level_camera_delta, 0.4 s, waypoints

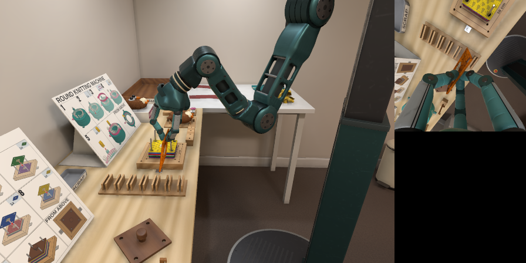R -89 315 658, -18 98 0, 98 18 -5, 0, tips 0 -12 152, 5 3 151, -5 3 150. Base. Camera 503, 0 41 91, 100 1 0

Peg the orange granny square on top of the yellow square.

R500463526466533502542t500534476i465480463m533481466 B500500500
